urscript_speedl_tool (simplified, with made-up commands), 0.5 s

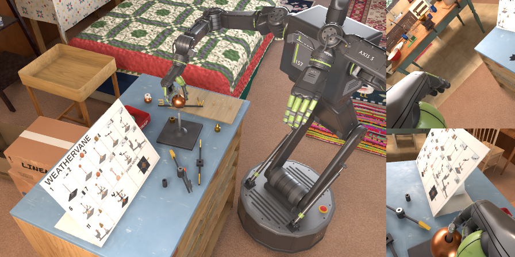R -70 869 1073, 28 88 -38, -88 8 -46, 33, tips 14 11 124, 15 73 125, 6 45 63, -10 42 56, -22 41 51. L 298 669 778, 0 100 0, 59 0 81, 96, tips 15 12 123, 21 -106 124, 4 -106 125, -13 -107 122, -28 -104 102. Base. Camera 1059, -1 69 72, 100 1 0

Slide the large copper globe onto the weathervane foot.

right: speedl(in_tool([-0.053, 0.010, 0.100, 0.00, 0.00, 0.00]), a=5)
right: rq_move(207)
right: set_thumb([0.000, 0.000, 0.000])
right: set_index([0.000, 0.000, 0.000])
right: set_middle([0.000, 0.000, 0.000])
right: set_ring([0.000, 0.000, 0.000])
right: set_little([0.000, 0.000, 0.000])
left: speedl(in_tool([0.000, 0.000, 0.000, 0.00, 0.00, 0.00]), a=5)
left: rq_move(0)
left: set_thumb([0.000, 0.000, 0.000])
left: set_index([0.000, 0.000, 0.000])
left: set_middle([0.000, 0.000, 0.000])
left: set_ring([0.000, 0.000, 0.000])
left: set_little([0.000, 0.000, 0.000])
set_base([0.000, 0.000, 0.000])
